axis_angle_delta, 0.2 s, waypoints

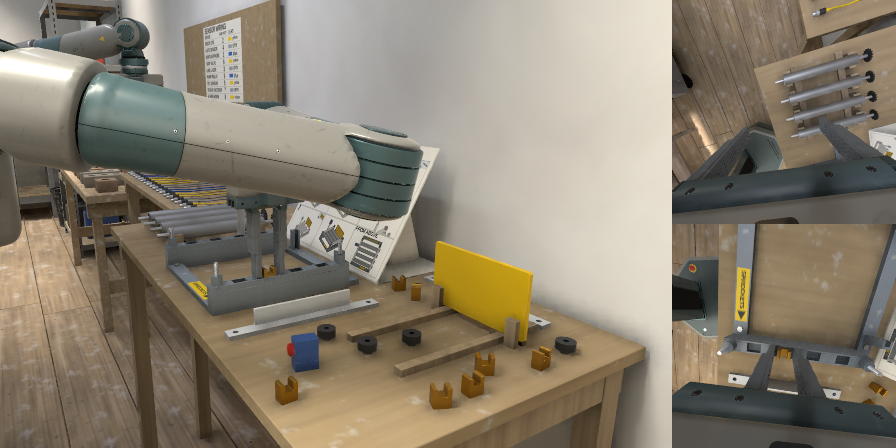R 494 -149 66, 0 0 -100, 98 -18 0, 33. L 514 436 249, 0 0 -100, 95 -31 0, 128. Base. Camera -27 -907 375, 65 72 -24, 74 -67 1

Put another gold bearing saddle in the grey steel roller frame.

right position: 0.0 0.0 1.2; rotation: 0.91 0.29 -0.30 0.6
left position: 0.0 0.0 0.0
base: 0.0 0.0 0.0
